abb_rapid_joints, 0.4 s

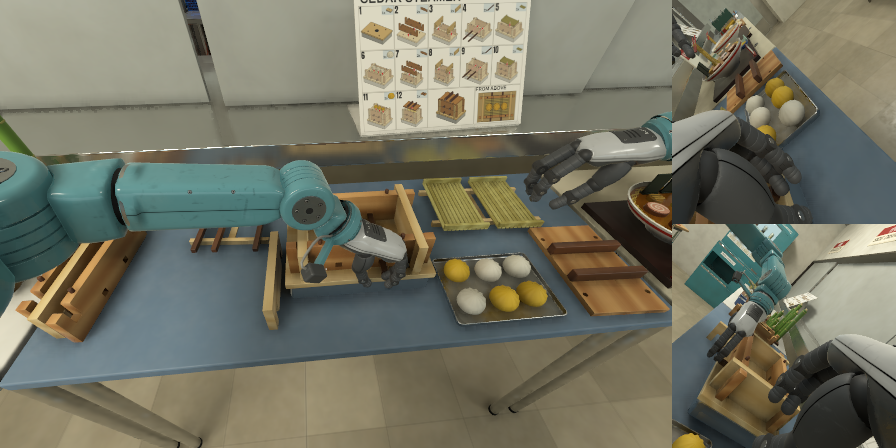R joints 110 72 -102 71 155 -80 -87, 501 -380 207, 8 40 -91, 17 90 41, 30, tips 15 24 125, 24 70 126, 6 69 126. L joints 99 11 -100 92 93 -41 -8, 453 -106 82, 2 -3 -100, -6 100 -4, 20, tips 15 -29 125, 24 -64 126, 7 -64 125. Torso joints 240. Base. Head -5 45. Camera 177 -8 497, 71 -7 -70, -9 -100 0
T_ROB_R: MoveAbsJ [109.9,72.3,-101.8,71.4,154.6,-80.4,-87.1], vmax, fine, tool0;
T_ROB_R: g_MoveTo 30.3;
T_ROB_R: Set_thumb [15.4,24.1,124.9];
T_ROB_R: Set_index [24.1,69.5,125.7];
T_ROB_R: Set_middle [6.3,69.4,125.6];
T_ROB_L: MoveAbsJ [99.3,11.1,-100.4,91.8,92.8,-40.5,-8.5], vmax, fine, tool0;
T_ROB_L: g_MoveTo 19.7;
T_ROB_L: Set_thumb [14.8,-29.3,124.7];
T_ROB_L: Set_index [23.5,-64.3,125.9];
T_ROB_L: Set_middle [6.8,-63.6,125.4];
Set_torso [239.6];
Set_base [0.0,0.0,0.0];
Set_head [-5.4,44.6];

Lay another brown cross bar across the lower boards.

T_ROB_R: Set_thumb [15.6,23.4,124.8];
T_ROB_R: Set_index [24.1,69.6,125.7];
T_ROB_L: MoveAbsJ [101.8,11.9,-98.7,94.1,93.6,-42.5,-6.6], vmax, fine, tool0;
T_ROB_L: g_MoveTo 19.5;
T_ROB_L: Set_thumb [14.9,-29.3,124.7];
T_ROB_L: Set_index [23.4,-64.1,125.8];
T_ROB_L: Set_middle [6.8,-64.1,125.4];
Set_base [0.0,0.1,0.0];
Set_head [-5.5,44.6];
